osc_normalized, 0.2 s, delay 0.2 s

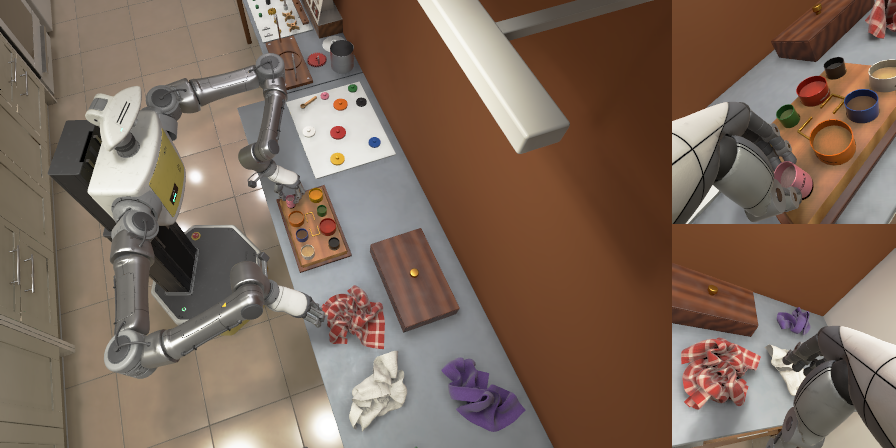R 577 -458 1116, 0 0 -100, 97 -26 0, 104, tips 9 -10 133, 25 112 135, 7 113 135, -11 113 131. L 501 24 918, -1 -12 -99, -100 5 1, 24, tips 15 -29 134, 26 -68 135, 7 -69 135, -11 -46 60. Base. Camera 723 -833 2366, -3 46 -89, 100 1 -3

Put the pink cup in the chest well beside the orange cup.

[0.000, 0.000, 0.000, 0.000, 0.000, 0.000, -1.00, 0.000, 0.000, 0.000, 0.000, 0.000, 0.000, 0.000, 0.000, 0.000, 0.000, 0.000, 0.000, 0.001, 0.008, -0.010, 0.016, -0.004, 0.006, 0.83, 0.000, 0.000, 0.000, 0.000, 0.000, 0.000, 0.000, 0.000, 0.000, 0.000, 0.000, 0.000, 0.000, 0.000, 0.000]
